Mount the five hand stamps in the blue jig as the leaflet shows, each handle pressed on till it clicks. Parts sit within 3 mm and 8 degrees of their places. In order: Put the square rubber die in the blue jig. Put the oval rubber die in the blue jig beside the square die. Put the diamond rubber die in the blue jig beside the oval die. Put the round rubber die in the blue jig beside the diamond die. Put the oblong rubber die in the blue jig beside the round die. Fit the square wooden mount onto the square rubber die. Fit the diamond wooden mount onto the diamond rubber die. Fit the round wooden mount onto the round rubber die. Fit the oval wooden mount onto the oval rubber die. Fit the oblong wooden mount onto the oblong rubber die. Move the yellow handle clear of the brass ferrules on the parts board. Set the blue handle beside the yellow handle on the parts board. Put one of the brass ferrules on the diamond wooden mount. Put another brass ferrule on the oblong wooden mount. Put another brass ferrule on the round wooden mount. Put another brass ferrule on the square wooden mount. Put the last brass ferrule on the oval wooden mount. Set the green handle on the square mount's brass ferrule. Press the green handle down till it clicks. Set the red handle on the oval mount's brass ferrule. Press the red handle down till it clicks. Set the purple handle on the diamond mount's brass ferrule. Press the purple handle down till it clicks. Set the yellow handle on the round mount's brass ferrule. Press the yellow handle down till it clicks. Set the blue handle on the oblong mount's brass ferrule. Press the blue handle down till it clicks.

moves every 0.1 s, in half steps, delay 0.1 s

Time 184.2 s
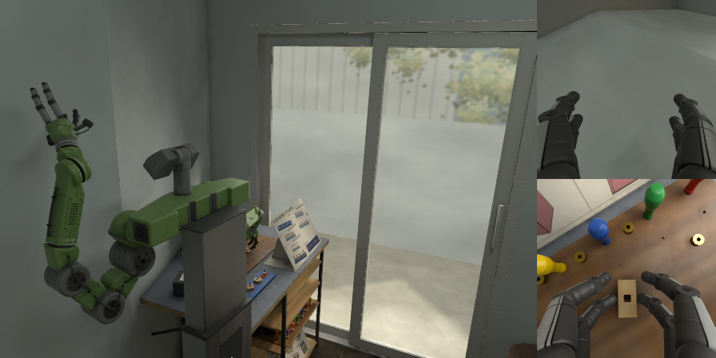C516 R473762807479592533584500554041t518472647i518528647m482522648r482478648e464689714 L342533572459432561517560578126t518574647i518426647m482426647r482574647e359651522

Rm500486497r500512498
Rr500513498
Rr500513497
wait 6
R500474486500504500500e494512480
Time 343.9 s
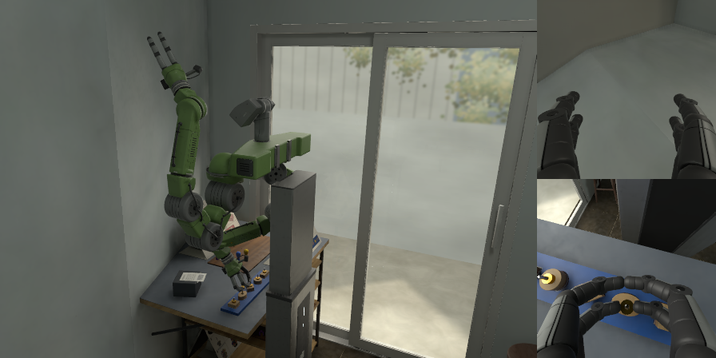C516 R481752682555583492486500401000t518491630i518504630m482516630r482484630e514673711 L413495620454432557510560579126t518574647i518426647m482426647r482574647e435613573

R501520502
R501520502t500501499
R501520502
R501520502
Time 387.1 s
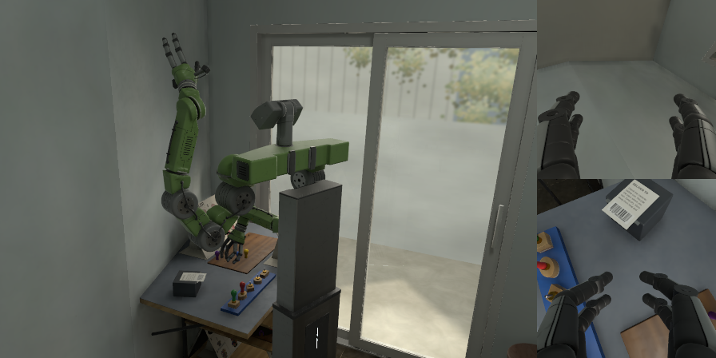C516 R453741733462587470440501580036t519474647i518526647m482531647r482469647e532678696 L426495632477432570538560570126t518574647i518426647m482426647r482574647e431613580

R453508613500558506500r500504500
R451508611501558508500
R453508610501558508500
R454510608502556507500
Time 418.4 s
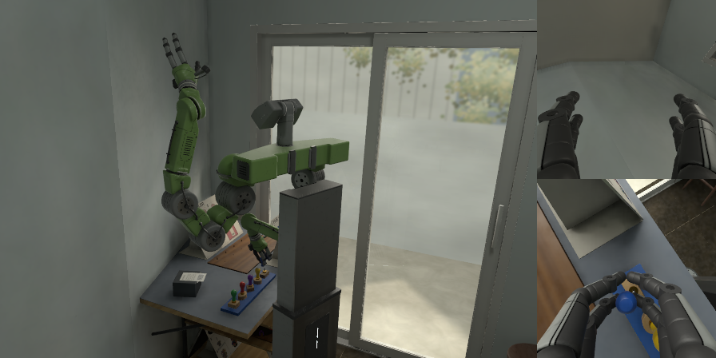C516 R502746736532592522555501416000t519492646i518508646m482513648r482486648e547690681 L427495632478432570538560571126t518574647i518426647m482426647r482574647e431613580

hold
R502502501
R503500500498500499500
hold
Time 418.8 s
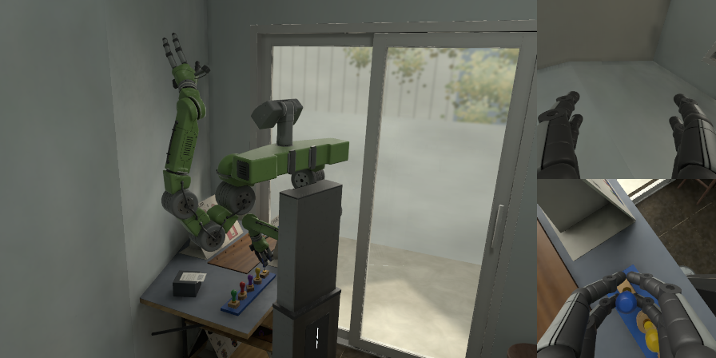C516 R503746735533592521553500415000t519492646i518508646m482513648r482486648e548690681 L426495632478432570538560571126t518574647i518426647m482426647r482574647e431613580

R504502498
R506506500
R506506500
R504504501
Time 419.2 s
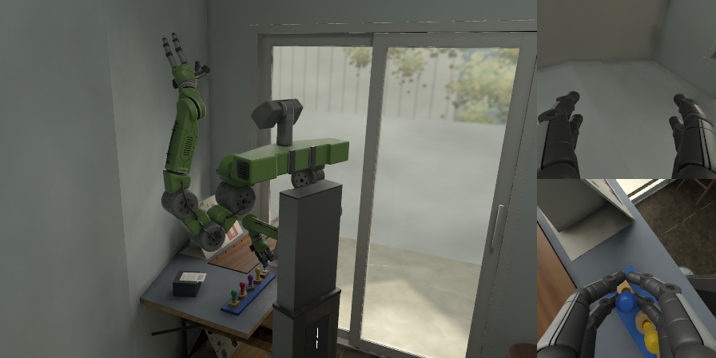C516 R504746735534592520553499415000t519492646i518508646m482513648r482486648e548690681 L427495632478432570538560571126t518574647i518426647m482426647r482574647e431613580

hold
hold
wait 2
R499500502502500501500
R499504502
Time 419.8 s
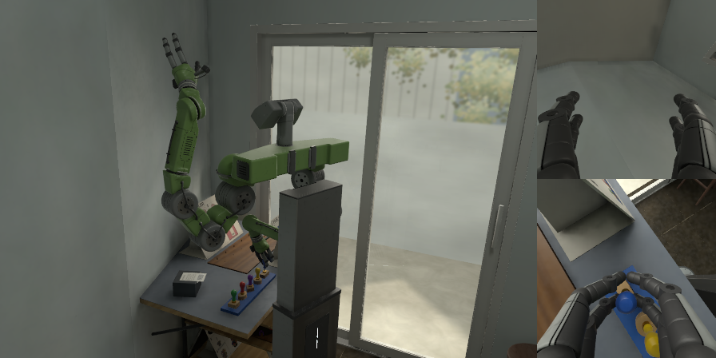C516 R504747735534592520553499415000t519492646i518508646m482513648r482486648e548690680 L426495632478432570538560571126t518574647i518426647m482426647r482574647e431613580

R502508501
R503510500
R503508500
R503506500
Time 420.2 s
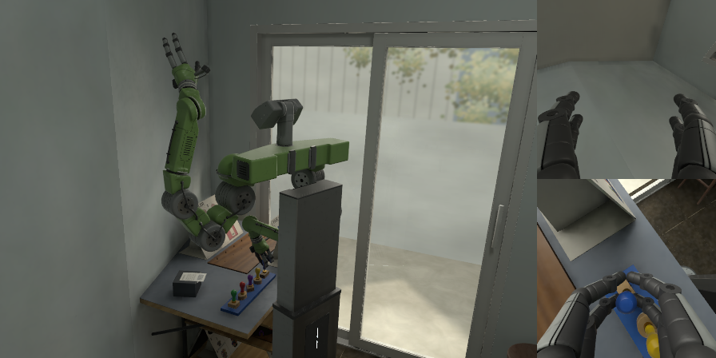C516 R504748735533592521553500415000t519492646i518508646m482513648r482486648e548691680 L426495632478432570538560571126t518574647i518426647m482426647r482574647e431613580

hold
hold
hold
R502504501
R502508501
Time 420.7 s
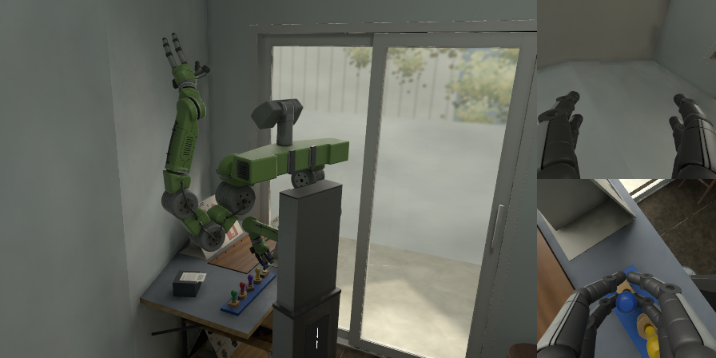C516 R504749735533592521553500415000t519492646i518508646m482513648r482486648e548691680 L426495632478432570538560571126t518574647i518426647m482426647r482574647e431613580

R503510500
R501508498
R501506498
hold
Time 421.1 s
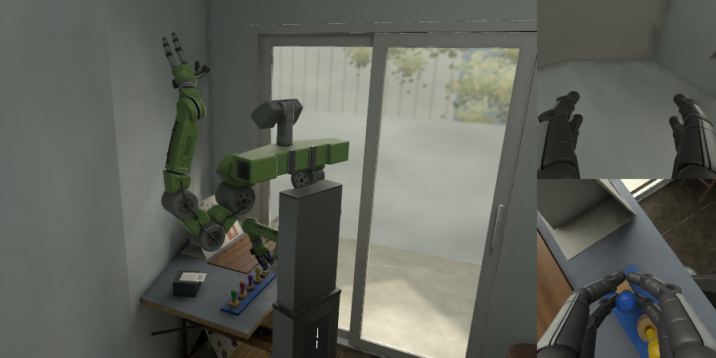C516 R504751735533592521553500415000t519492646i518508646m482513648r482486648e548691680 L426495632478432570538560571126t518574647i518426647m482426647r482574647e431613580

hold
hold
Rm500504499r500495499
hold
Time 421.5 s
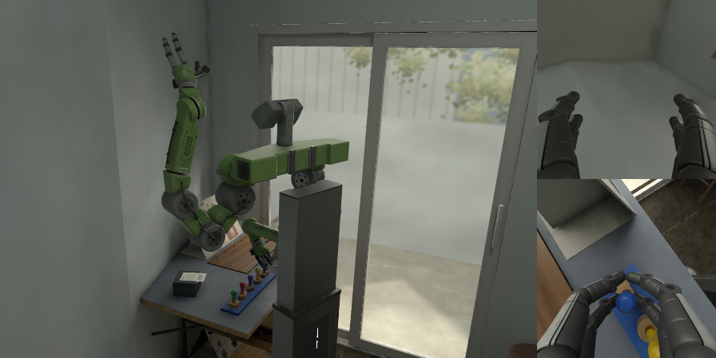C516 R504751735533592521553500415000t519492646i518508646m482513648r482486648e548692680 L427495632478432570538560571126t518574647i518426647m482426647r482574647e431613580

Rm500504499
Rm500506500r500494500
Rm500506500r500494500
Rm500506500r500494500
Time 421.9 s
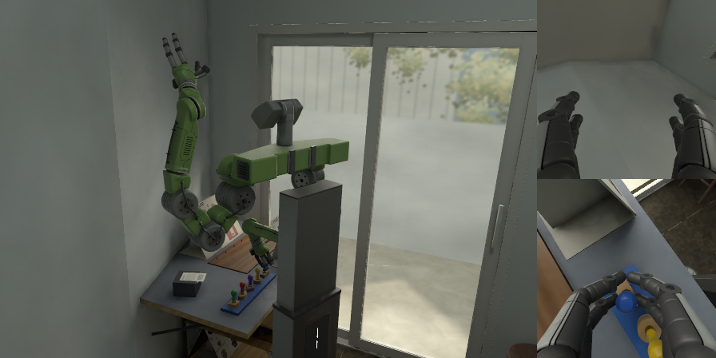C516 R504751735533592521553500415000t519492646i518508646m482519647r482480647e548692680 L426495632478432570538560571126t518574647i518426647m482426647r482574647e431613580

Rm500506499r500495499
hold
Rm500503500
Rr500499500
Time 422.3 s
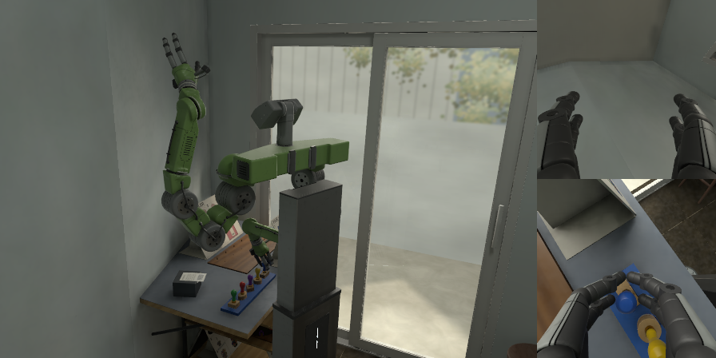C516 R504751735533592521553500415000t519492646i518508646m482526647r482474646e548692680 L427495632478432570538560571126t518574647i518426647m482426647r482574647e431613580

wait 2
R503478503
R503456503
R504446501
R504452501
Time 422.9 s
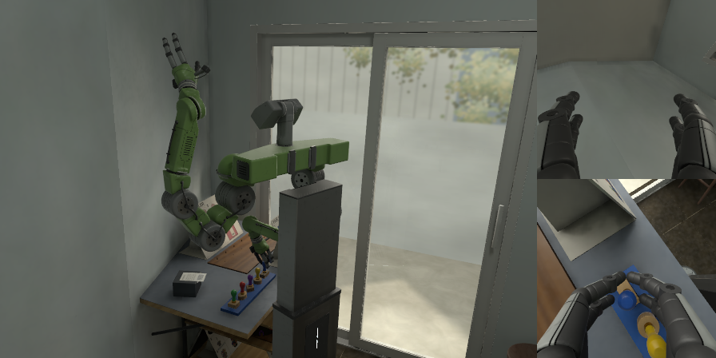C516 R504747735533592521553500415000t519492646i518508646m482526647r482474646e548690680 L426495632478432570538560571126t518574647i518426647m482426647r482574647e431613580

R502472501
R502490501
hold
hold
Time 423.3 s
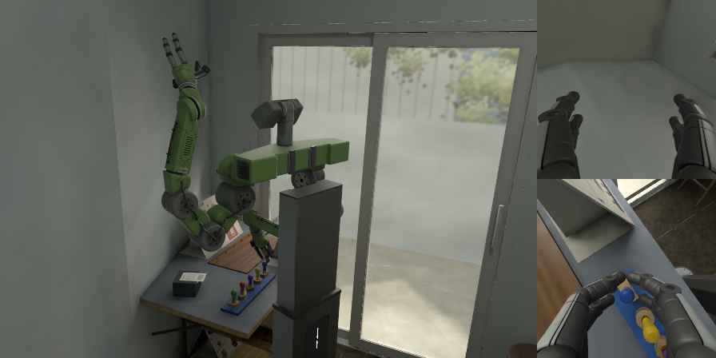C516 R504740735533592521553500415000t519492646i518508646m482526647r482474646e548688681 L427495632478432570538560571126t518574647i518426647m482426647r482574647e431613580

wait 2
Rm500492501r500508502
hold
Rm500491501r500509501
Rm500489499r500512498
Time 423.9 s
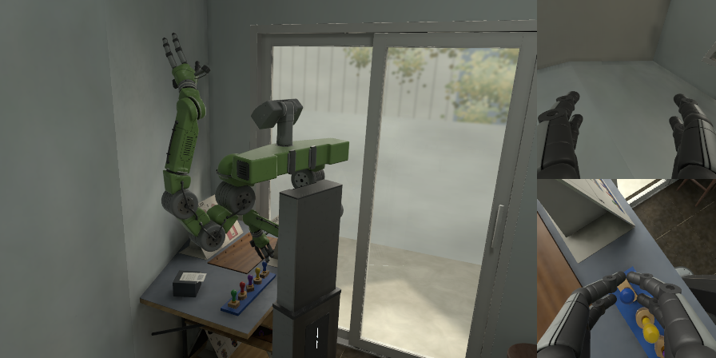C516 R504740735533592521553500415000t519492646i518508646m482521648r482479648e548688681 L427495632478432570538560571126t518574647i518426647m482426647r482574647e431613580

Rm500489499r500511498
hold
hold
hold
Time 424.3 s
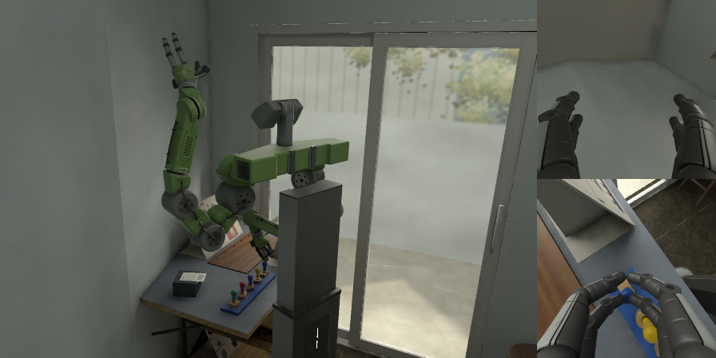C516 R504740735533592521553500415000t519492646i518508646m482510647r482491647e548688681 L426495632478432570538560571126t518574647i518426647m482426647r482574647e431613580

hold
R503508500
R503514500500498500500
R501516498
R503520500m500502501
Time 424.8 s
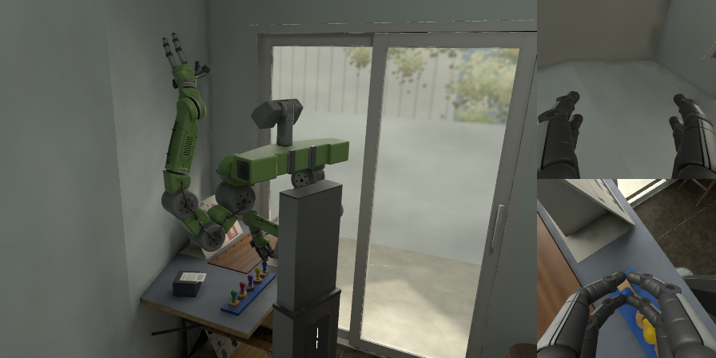C516 R504741735533592521553500415000t519492646i518508646m482507646r482492646e548689681 L427495632478432570538560571126t518574647i518426647m482426647r482574647e431613580

R504520501m500503502r500501501
hold
Rm500504503r500501502
Rm500503503
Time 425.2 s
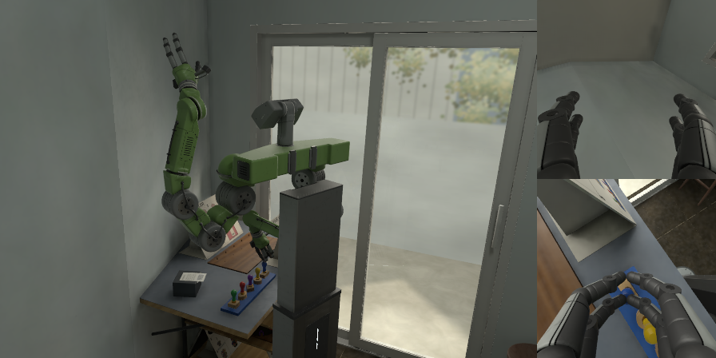C516 R504741735532592522554501416000t519492646i518508646m482508646r482492646e548689681 L427495631478432570538560571126t518574647i518426647m482426647r482574647e431613580

R506514500m500502502
R507490498m500500501r500499500
R504462498t500499500i500501500m500500499
R502436501t500497500i500503500m500502499r500497499
R502434501t500491500i500509500m500509500r500491500
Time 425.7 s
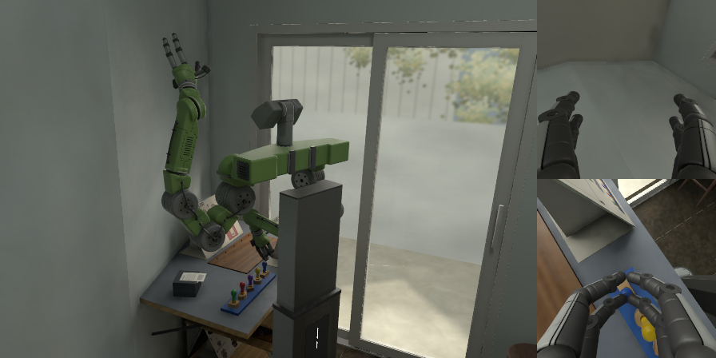C516 R504738735533592521554500416000t519492646i518508646m482508647r482492647e548687680 L427495632478432570538560571126t518574647i518426647m482426647r482574647e431613580

R503458500t500486500i500514500m500515500r500486500
Rt500485500i500515500m500515500r500484500
R503498500r500489500
hold
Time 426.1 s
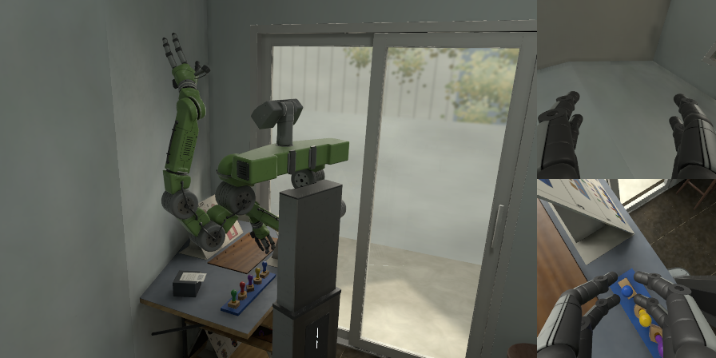C516 R504729735533592521554500416026t519478647i518520646m482520646r482480647e547683681 L427495632478432570538560571126t518574647i518426647m482426647r482574647e431613580

Ri500503500m500503500r500497500
Rt500494500i500507500m500507500r500493500
Rt500489500i500512500m500512500r500488500
Rt500485500i500516500m500516500r500484500
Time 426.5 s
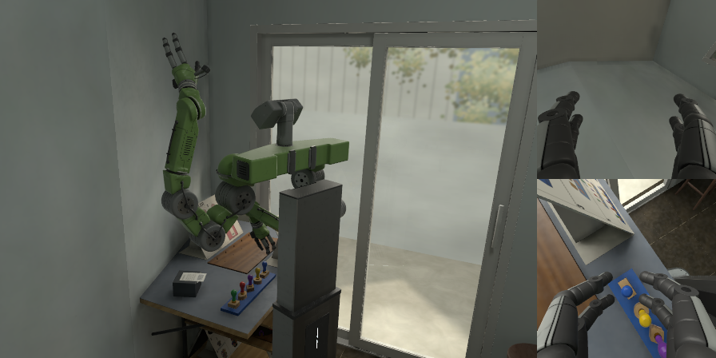C516 R504729735533592521554500416039t519472647i518527646m482527646r482473647e547683681 L426495632478432570538560571126t518574647i518426647m482426647r482574647e431613580

Ri500512500
hold
hold
hold
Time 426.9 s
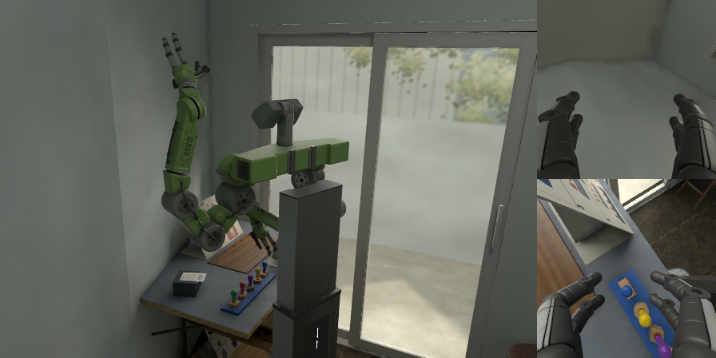C516 R504729735533592521554500416068t519458647i518542646m482542646r482458647e547683681 L427495632478432570538560571126t518574647i518426647m482426647r482574647e431613580

hold
hold
hold
hold
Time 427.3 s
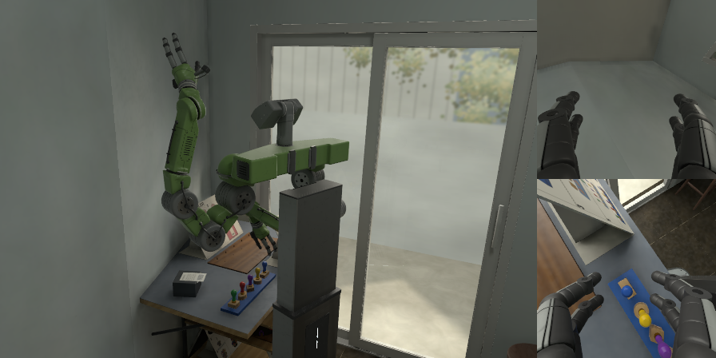C516 R504729735533592521554500416069t519458647i518543646m482543646r482457647e547683681 L427495632478432570538560571126t518574647i518426647m482426647r482574647e431613580

hold
hold
hold
hold
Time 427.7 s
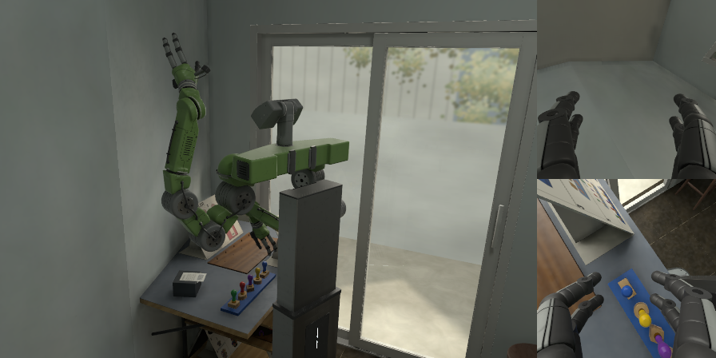C516 R504729735533592521554500416069t519458647i518543646m482543646r482457647e547683681 L427495632478432570538560571126t518574647i518426647m482426647r482574647e431613580

done
